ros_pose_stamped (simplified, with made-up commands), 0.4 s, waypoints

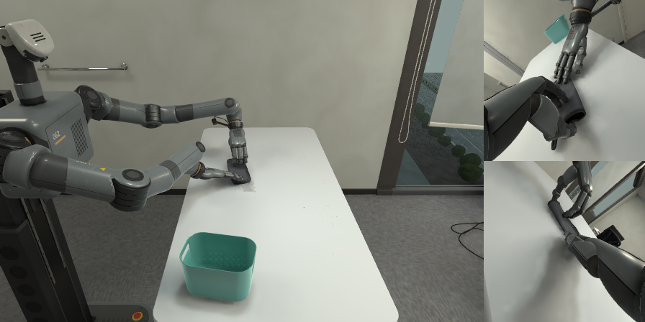R 550 187 -22, 21 -3 -98, 81 57 16, 28, tips 58 103 74, 33 143 97, 6 153 102, -22 144 97. L 615 362 27, 2 -7 -100, -22 97 -7, 46, tips 17 -15 123, 26 -78 124, 6 -77 124, -15 -77 121. Camera 658 -917 711, -1 88 -47, 100 1 -1
right_pose: {position: {x: 0.5497, y: 0.1869, z: -0.0222}, orientation: {x: 0.462, y: 0.880, z: 0.036, w: 0.102}}
right_gripper: {position: 0.0284}
right_thumb: {thumb_x: 0.0578, thumb_y: 0.1029, thumb_z: 0.0741}
right_index: {index_x: 0.0333, index_y: 0.1428, index_z: 0.0965}
right_middle: {middle_x: 0.0056, middle_y: 0.1527, middle_z: 0.1015}
right_ring: {ring_x: -0.0218, ring_y: 0.1440, ring_z: 0.0971}
left_pose: {position: {x: 0.6146, y: 0.3621, z: 0.0266}, orientation: {x: -0.112, y: 0.993, z: -0.037, w: 0.005}}
left_gripper: {position: 0.0457}
left_thumb: {thumb_x: 0.0167, thumb_y: -0.0155, thumb_z: 0.1235}
left_index: {index_x: 0.0264, index_y: -0.0778, index_z: 0.1243}
left_middle: {middle_x: 0.0056, middle_y: -0.0775, middle_z: 0.1243}
left_ring: {ring_x: -0.0153, ring_y: -0.0771, ring_z: 0.1211}

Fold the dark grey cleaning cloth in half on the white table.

right_pose: {position: {x: 0.5500, y: 0.1864, z: -0.0240}, orientation: {x: 0.462, y: 0.880, z: 0.031, w: 0.100}}
right_gripper: {position: 0.0271}
right_thumb: {thumb_x: 0.0578, thumb_y: 0.1034, thumb_z: 0.0745}
right_index: {index_x: 0.0333, index_y: 0.1408, index_z: 0.0988}
right_middle: {middle_x: 0.0056, middle_y: 0.1516, middle_z: 0.1032}
right_ring: {ring_x: -0.0216, ring_y: 0.1438, ring_z: 0.0971}
left_pose: {position: {x: 0.5954, y: 0.3627, z: 0.0457}, orientation: {x: -0.112, y: 0.993, z: -0.043, w: 0.003}}
left_gripper: {position: 0.0447}
left_thumb: {thumb_x: 0.0167, thumb_y: -0.0160, thumb_z: 0.1235}
left_index: {index_x: 0.0267, index_y: -0.0783, index_z: 0.1240}
left_middle: {middle_x: 0.0056, middle_y: -0.0781, middle_z: 0.1239}
left_ring: {ring_x: -0.0156, ring_y: -0.0773, ring_z: 0.1211}
